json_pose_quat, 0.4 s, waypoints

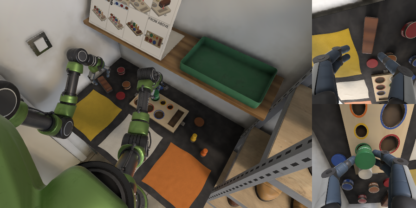R 653 67 76, 0 0 -100, -100 0 0, 36, tips 0 -26 145, 12 27 147, -12 27 146. L 522 371 110, 0 0 -100, 96 -28 0, 66, tips 0 42 145, 12 -41 147, -12 -41 147. Base. Camera 131 -308 991, 43 30 -85, 59 -80 1
{"right": {"position": [0.653, 0.067, 0.076], "rotation": [0.002, 0.708, -0.706, 0.001], "gripper": 0.036, "thumb": [0.000, -0.026, 0.145], "index": [0.012, 0.027, 0.147], "middle": [-0.012, 0.027, 0.146]}, "left": {"position": [0.522, 0.371, 0.110], "rotation": [0.001, 0.798, 0.602, 0.001], "gripper": 0.066, "thumb": [0.000, 0.042, 0.145], "index": [0.012, -0.041, 0.147], "middle": [-0.012, -0.041, 0.147]}, "base": [0.000, 0.000, 0.000]}

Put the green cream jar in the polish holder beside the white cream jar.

{"right": {"position": [0.656, 0.070, 0.068], "rotation": [-0.001, 0.709, -0.705, 0.001], "gripper": 0.021, "thumb": [0.000, -0.009, 0.140], "index": [0.012, 0.014, 0.143], "middle": [-0.012, 0.015, 0.144]}, "left": {"position": [0.522, 0.370, 0.111]}, "base": [-0.001, 0.000, 0.000]}
